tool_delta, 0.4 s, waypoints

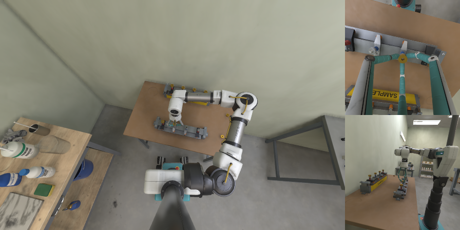R 15 928 342, 0 100 0, -86 0 52, 20, tips 0 -16 198, 15 9 199, -14 7 198. Base. Camera 1031, 0 91 41, 100 0 0

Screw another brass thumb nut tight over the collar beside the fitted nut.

R500501499499500617510t500531487i461477479m537480481 B500500500
